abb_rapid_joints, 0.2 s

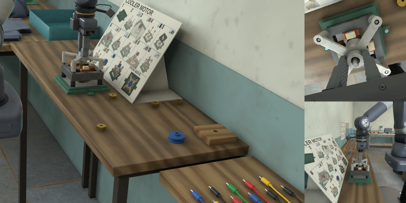R joints -33 37 88 0 55 32, 442 245 943, 0 0 -100, 1 -100 0, 27. Torso joints 518. Camera -128 -1303 1442, 45 81 -37, 89 -44 10
MoveAbsJ [-32.6,36.6,88.4,0.0,54.8,31.9], vmax, fine, tool0;
g_MoveTo 27.4;
Set_torso [518.0];

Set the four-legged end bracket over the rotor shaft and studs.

MoveAbsJ [-32.7,37.0,88.5,0.0,54.3,31.9], vmax, fine, tool0;
g_MoveTo 0.3;
